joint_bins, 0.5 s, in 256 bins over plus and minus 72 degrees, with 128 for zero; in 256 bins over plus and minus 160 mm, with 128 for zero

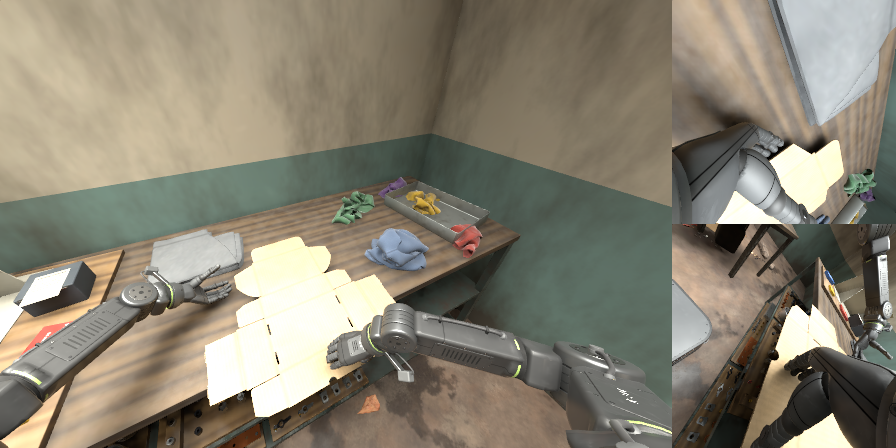R joints 28 52 -59 124 53 -56 -33, 375 -114 807, 24 -10 -97, 5 99 -9, 81, tips 13 -11 103, 18 89 104, 3 90 105, -11 90 102, -24 88 86. L joints 53 45 -68 64 125 -36 96, 660 217 881, 50 -86 6, -20 -5 98, 81, tips 13 11 103, 18 -89 104, 3 -90 105, -11 -90 102, -24 -88 86. Torso joints 726. Base. Head -13 36. Camera 139 -19 1412, 79 -18 -59, -22 -97 0

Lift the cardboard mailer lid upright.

128 128 128 128 127 128 129 255 128 128 128 128 128 128 128 128 128 128 128 128 128 128 128 110 108 157 112 149 124 90 255 128 128 128 128 128 128 128 128 128 128 128 128 128 128 128 128 128 128 128 128 128
